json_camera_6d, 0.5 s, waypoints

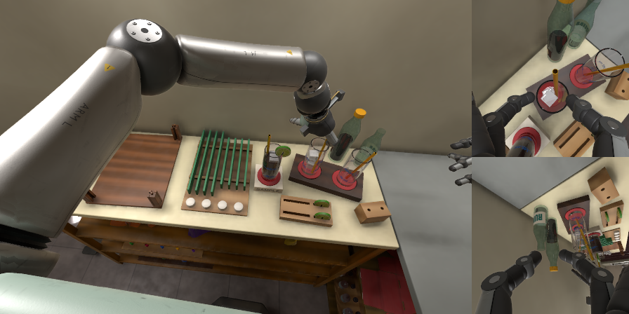R 605 -17 618, -55 10 83, -62 63 -48, 23, tips 0 -21 145, 23 102 129, 0 20 147, -23 101 130. L 261 -65 695, 41 30 86, 57 66 -50, 42, tips 0 31 145, 23 -103 129, 0 -29 147, -23 -102 130. Base. Head 8 52. Camera 721, 0 -61 -79
{"right": {"position": [0.605, -0.017, 0.618], "rotation": [0.568, 0.772, 0.284, -0.616, 0.628, -0.475], "gripper": 0.023, "thumb": [0.000, -0.021, 0.145], "index": [0.023, 0.102, 0.129], "middle": [0.000, 0.020, 0.147], "ring": [-0.023, 0.101, 0.130]}, "left": {"position": [0.261, -0.065, 0.695], "rotation": [0.714, -0.692, -0.104, 0.565, 0.659, -0.497], "gripper": 0.042, "thumb": [0.000, 0.031, 0.145], "index": [0.023, -0.103, 0.129], "middle": [0.000, -0.029, 0.147], "ring": [-0.023, -0.102, 0.130]}, "base": [0.000, 0.000, 0.000], "head": [0.140, 0.908]}

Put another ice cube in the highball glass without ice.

{"right": {"position": [0.605, -0.017, 0.618], "rotation": [0.568, 0.773, 0.284, -0.616, 0.628, -0.475], "gripper": 0.024, "thumb": [0.000, -0.022, 0.145], "index": [0.023, 0.102, 0.129], "middle": [0.000, 0.021, 0.147], "ring": [-0.023, 0.103, 0.129]}, "left": {"position": [0.194, -0.091, 0.692], "rotation": [0.362, -0.922, 0.138, 0.852, 0.267, -0.451], "gripper": 0.044, "thumb": [0.000, 0.031, 0.145], "index": [0.023, -0.103, 0.129], "middle": [0.000, -0.029, 0.147], "ring": [-0.023, -0.102, 0.129]}, "base": [0.000, 0.000, 0.000], "head": [0.143, 0.907]}
